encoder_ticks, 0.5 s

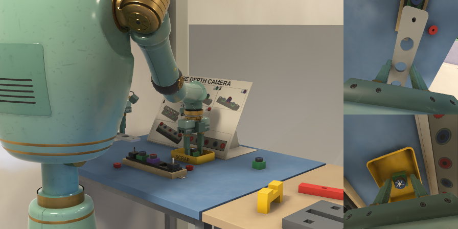R joints 47 -8 7 36 140 95 -86, 553 -181 29, -1 0 -100, 87 -49 0, 48. L joints 47 13 -59 75 80 -113 -29, 474 88 91, -1 0 -100, -92 40 1, 45. Torso joints 423. Base. Camera -1105 -790 496, 91 38 -18, 38 -92 -1
2583,1952,2125,2459,3641,3134,1065,48,2588,2197,1382,2901,2957,762,1723,45,423,0,0,2048

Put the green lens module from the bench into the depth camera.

2501,2007,2053,2724,3604,3391,925,57,2589,2197,1382,2903,2959,760,1726,35,422,0,0,2048
